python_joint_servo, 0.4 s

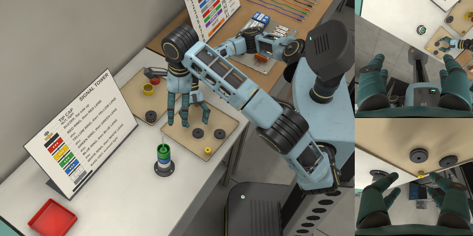R joints 42 54 -53 100 -79 76 16, 420 -141 90, -18 62 -76, -96 -29 -1, 60, tips 19 -38 131, 19 38 131, -19 37 131, -19 -38 131. L joints 151 6 -134 55 -26 106 -57, 468 98 516, 0 0 -100, 0 -100 0, 112, tips 19 66 131, 19 -66 131, -19 -66 131, -19 66 131. Torso joints 709. Base. Camera 421 740 1331, 5 -58 -81, -100 -9 0
right.servo_j([0.731, 0.934, -0.933, 1.753, -1.374, 1.331, 0.279])
right.gripper.move(0.060)
right.move_thumb(0.019, -0.038, 0.131)
right.move_index(0.019, 0.038, 0.131)
right.move_middle(-0.019, 0.037, 0.131)
right.move_ring(-0.019, -0.038, 0.131)
left.servo_j([2.634, 0.109, -2.335, 0.959, -0.448, 1.854, -0.992])
left.gripper.move(0.112)
left.move_thumb(0.019, 0.066, 0.131)
left.move_index(0.019, -0.066, 0.131)
left.move_middle(-0.019, -0.066, 0.131)
left.move_ring(-0.019, 0.066, 0.131)
torso.move(0.709)
base.move(0.000, 0.000, 0.000)

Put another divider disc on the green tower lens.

right.servo_j([0.724, 0.947, -0.937, 1.732, -1.349, 1.377, 0.190])
right.move_ring(-0.019, -0.037, 0.131)
